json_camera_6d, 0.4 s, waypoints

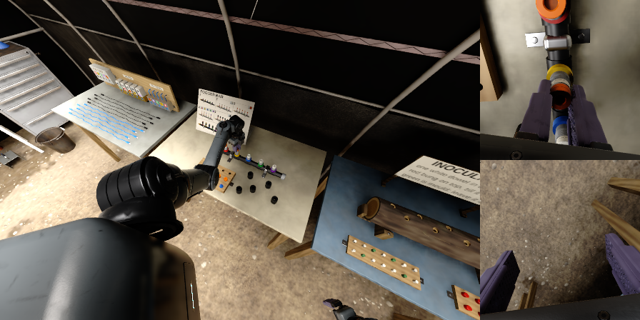R 342 572 569, 0 58 82, -29 -78 55, 94. L -20 -71 1010, 0 58 82, 68 -60 42, 21. Base. Head 73 55. Camera 1719, 0 -58 -82
{"right": {"position": [0.342, 0.572, 0.569], "rotation": [-0.958, 0.233, -0.164, -0.285, -0.784, 0.551], "gripper": 0.094}, "left": {"position": [-0.020, -0.071, 1.010], "rotation": [-0.734, -0.556, 0.390, 0.679, -0.599, 0.424], "gripper": 0.021}, "base": [0.000, 0.000, 0.000], "head": [1.282, 0.958]}

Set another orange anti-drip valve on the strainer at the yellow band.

{"right": {"position": [0.342, 0.572, 0.568], "rotation": [-0.958, 0.233, -0.164, -0.285, -0.784, 0.552], "gripper": 0.094}, "left": {"position": [-0.021, -0.062, 1.016], "rotation": [-0.733, -0.557, 0.389, 0.680, -0.599, 0.423], "gripper": 0.000}, "base": [0.000, 0.000, 0.000], "head": [1.281, 0.958]}
